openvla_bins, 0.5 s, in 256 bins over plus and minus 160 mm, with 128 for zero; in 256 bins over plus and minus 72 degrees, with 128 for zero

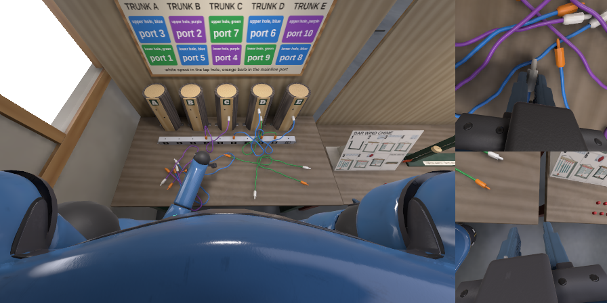R 549 203 623, 22 -5 98, 91 -34 -22, 36. L -198 133 875, -36 45 82, -1 -88 48, 15. Base. Head 0 62. Camera 1738, 0 -47 -88

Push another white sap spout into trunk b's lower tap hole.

128 128 128 128 128 128 96 128 99 115 135 171 159 0 128 128 128 128 128
